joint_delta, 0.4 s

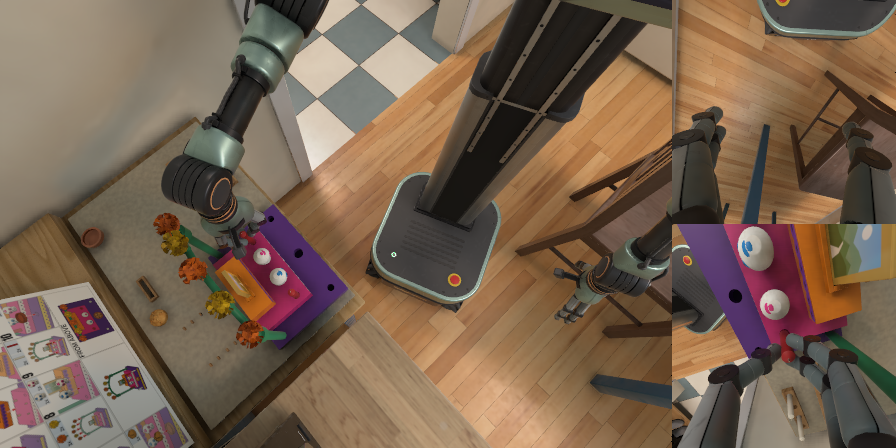R joints -7 29 94 27 -85 42, 385 -400 916, 2 -2 -100, 77 -64 3, 2, tips 0 -10 145, 12 10 147, -12 7 147. L joints -7 6 28 -2 -24 2, 144 333 625, -4 12 -99, -100 1 4, 126, tips 0 75 145, 12 -74 147, -12 -74 147. Torso joints 930. Base. Camera 471 -112 1592, -25 -18 -95, -41 91 -7

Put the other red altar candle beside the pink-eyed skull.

R503491481492514491498t500506497i500495498m500496499 B500500500
